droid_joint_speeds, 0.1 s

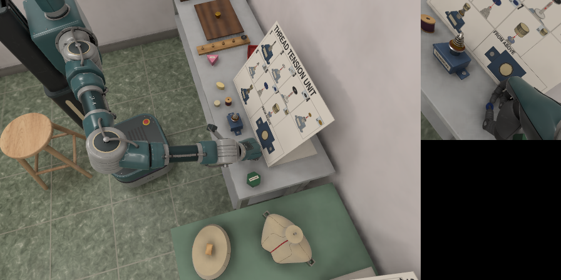R joints 77 96 -96 81 116 -39 -36, 438 -581 801, 0 1 -100, 99 13 0, 5, tips 17 32 107, 19 60 108, 6 45 63, -10 43 56, -22 42 51. Torso joints 596. Base. Camera 194 -883 1690, 16 42 -89, 90 -43 -5

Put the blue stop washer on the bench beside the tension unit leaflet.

[0.00, -0.02, -0.02, -0.05, 0.05, 0.01, -0.06, 1.00, 0.000, 0.000, 0.000, 0.000, 0.000, 0.000, 0.000, 0.000, 0.000, 0.000, 0.000, 0.000, 0.000, 0.000, 0.000, 0.000, 0.000, 0.000, 0.00]
